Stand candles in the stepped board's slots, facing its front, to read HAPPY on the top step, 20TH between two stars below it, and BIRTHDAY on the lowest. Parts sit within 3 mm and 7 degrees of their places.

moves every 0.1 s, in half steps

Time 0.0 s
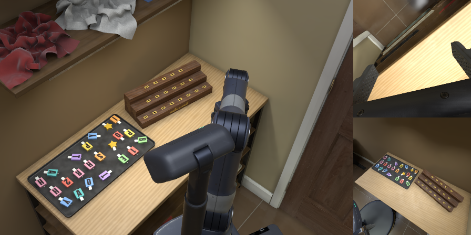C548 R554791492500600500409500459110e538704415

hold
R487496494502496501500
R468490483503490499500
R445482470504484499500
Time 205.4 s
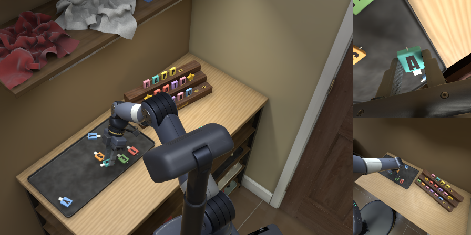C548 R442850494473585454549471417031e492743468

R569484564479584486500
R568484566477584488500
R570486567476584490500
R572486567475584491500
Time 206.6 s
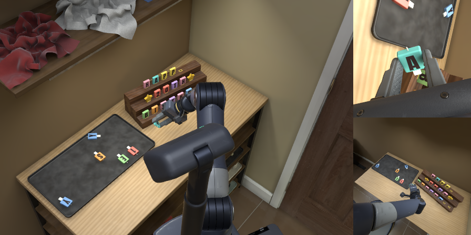C548 R490842542428569505431428509031e532740480

R577490584465578515500
R577492584466576520500
R578494586464576524500
R579492589465576528500
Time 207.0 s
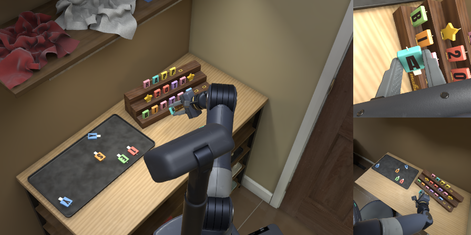C548 R507841561427562529464429561031e542744483

R577494590465574532500
R575496589467572535500
R574500593467572539500
R572502593470568545500
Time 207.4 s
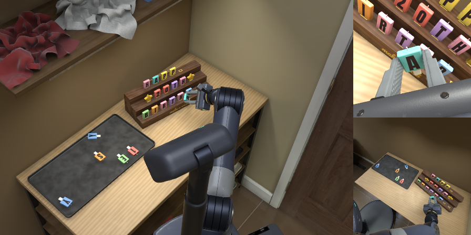C548 R524841581433553553522446582031e550752487

R567504595470564549500
R559506592472560552500
R543510583476552551500
R530514567482544547500
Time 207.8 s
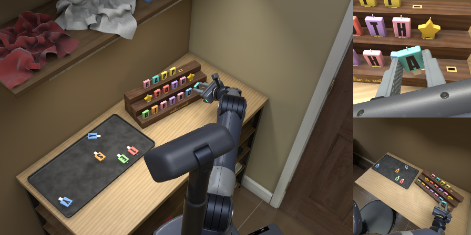C548 R536843600441541570569480570031e555766492

R514516551484532539500
R501514534490520528500
R493510521494512517500
R495504509497506509500
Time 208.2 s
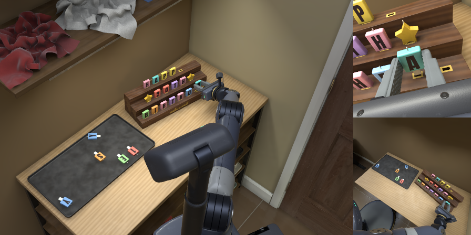C548 R537846607444535575580499560031e554776495

R497500503
hold
R497498497500502500500
hold
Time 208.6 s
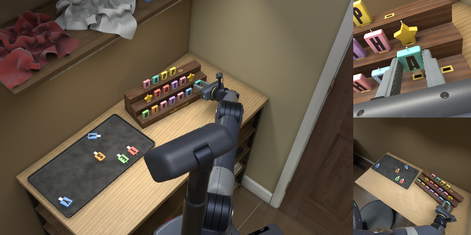C548 R536847607445535576581501559031e554777495

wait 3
R499496497
hold
hold
R499498497
hold
hold
R499502497500498500500
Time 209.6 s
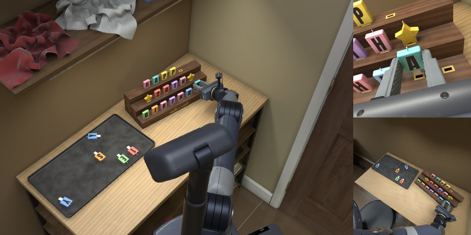C548 R536847607445535576581500559031e554777495

R498508499
R498510499
R499510497
R499510496
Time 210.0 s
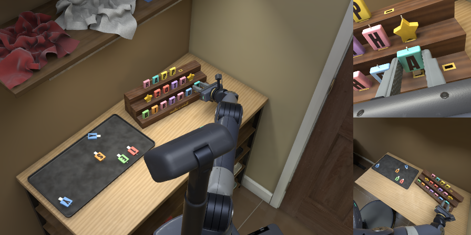C548 R536849607444535575580501559031e554779496

R501508498
R501504498
hold
hold
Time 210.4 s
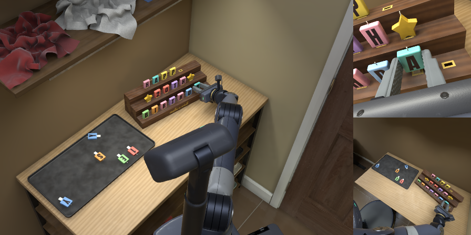C548 R536850607444535575581500559031e554780496

R499506497
R499512497
R499512497
R499506497500500500510
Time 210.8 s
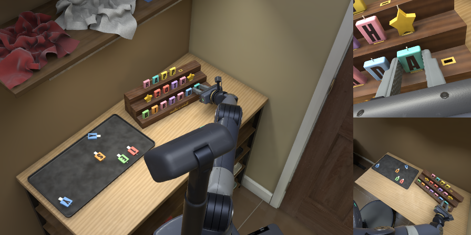C548 R536853607444535575581500559031e554782496

R501502498500500500506
R501500498
hold
R501496496
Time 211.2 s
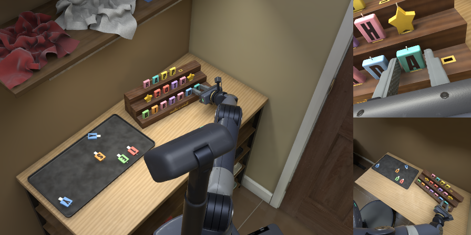C548 R536853607444535575581500559037e554783496

R506488487
R512480479499498497500
R507480473499494489500
R495484465499488478500
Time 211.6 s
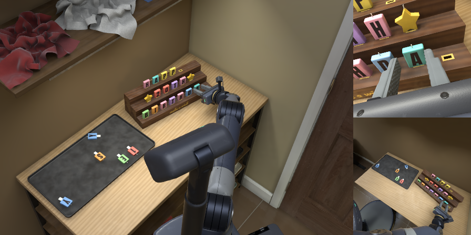C548 R537850603444539573579496562037e555776495

R477486450497482467500
R459488435495474460500
R441490418496466456500
R430492408497462454500
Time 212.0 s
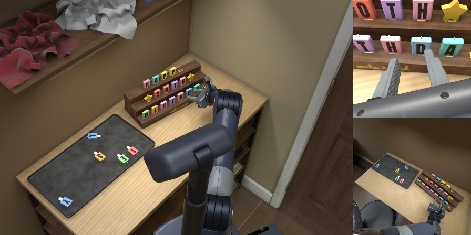C548 R527848588444557560560477577037e550760491

R421492403497458454500
R416494399499454455500
R416498401502450458500
R416498401503448461500
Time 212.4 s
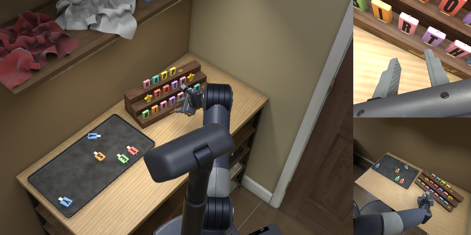C548 R509847567448575542520463591037e539745484

R415500403504448463500
R415500403506446464500
R416500405507444467500
R416500407509442469500
